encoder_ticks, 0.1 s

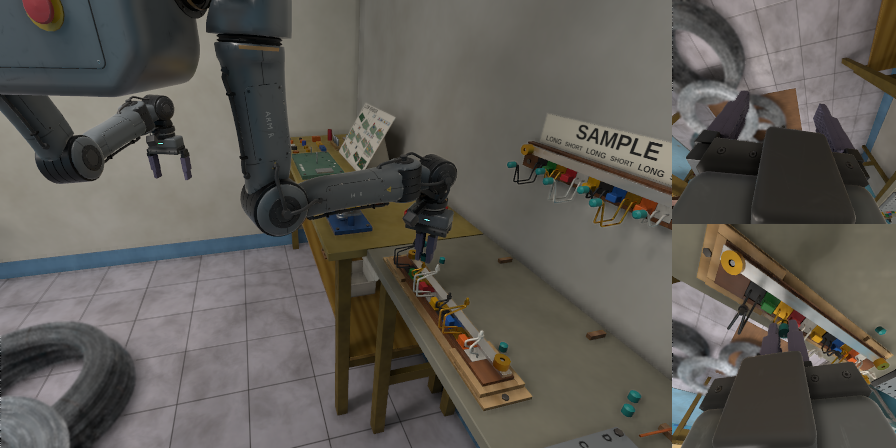R joints -3 -3 51 98 11 -94 -39, 257 -547 925, 0 0 -100, -39 -92 0, 15. L joints 14 -4 8 89 -24 -104 17, 505 239 1001, 0 0 -100, 0 -100 0, 94. Torso joints 637. Base. Camera -493 -440 1387, 88 13 -46, 15 -99 0
2015,2018,2631,3162,2173,980,1599,15,2207,2002,2134,3065,1772,865,2244,94,637,0,0,2048

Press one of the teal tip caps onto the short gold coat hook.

2015,2019,2632,3161,2173,981,1598,0,2207,2002,2133,3065,1772,865,2245,94,637,0,0,2048
